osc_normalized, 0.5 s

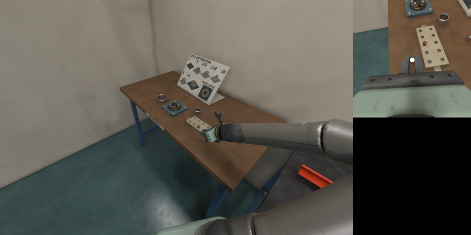R 474 -89 78, 70 31 -64, 41 -91 0, 12. Base. Head -10 40. Camera 15 136 592, 75 -13 -64, -18 -98 0

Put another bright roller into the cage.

[0.686, 0.140, 0.029, 0.001, -0.004, 0.145, 0.99, 0.000, 0.000, 0.000, 0.000, 0.000]
